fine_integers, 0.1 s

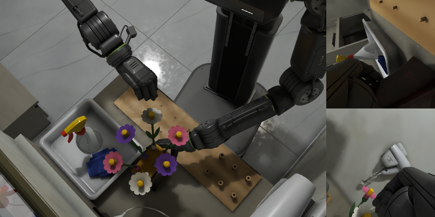R 426 -49 1132, 27 38 -88, 9 90 42, 0, tips 17 37 68, 15 40 105, 5 36 63, -8 34 55, -18 32 50. L 512 -9 832, 89 -7 -46, 8 100 0, 51, tips 15 -4 105, 18 -68 106, 4 -68 106, -10 -69 102, -24 -84 88. Base. Camera 687 201 1912, -29 -25 -92, -52 85 -6
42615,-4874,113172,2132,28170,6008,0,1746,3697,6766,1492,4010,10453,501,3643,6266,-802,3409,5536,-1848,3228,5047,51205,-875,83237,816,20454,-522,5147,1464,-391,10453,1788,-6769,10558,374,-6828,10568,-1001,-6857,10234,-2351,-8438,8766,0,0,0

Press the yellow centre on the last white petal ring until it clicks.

42638,-4878,113155,2131,28173,6010,0,1781,3696,6795,1488,3984,10509,478,3622,6193,-800,3409,5527,-1882,3295,5050,52366,-888,83189,801,20439,-565,3701,1602,-4238,9641,1669,-4807,10215,394,-5687,10303,-1007,-6328,10221,-2352,-8454,8758,-17,-20,-1
